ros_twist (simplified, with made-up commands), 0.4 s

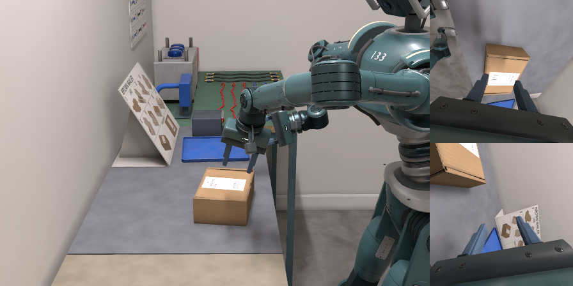R 413 -240 141, 97 4 -25, 25 -1 97, 60. L 460 86 175, 20 -37 -91, 95 -13 27, 53. Base. Camera 486 1471 727, 2 -94 -34, -100 -2 -2

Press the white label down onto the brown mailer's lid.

right_twist: {linear: {x: 0.000, y: 0.000, z: 0.000}, angular: {x: 0.00, y: 0.00, z: 0.00}}
right_gripper: {position: 0.060}
left_twist: {linear: {x: -0.002, y: 0.105, z: 0.046}, angular: {x: 0.18, y: -0.02, z: 0.06}}
left_gripper: {position: 0.070}
cmd_vel: {linear: {x: 0.000, y: 0.000}, angular: {z: 0.000}}
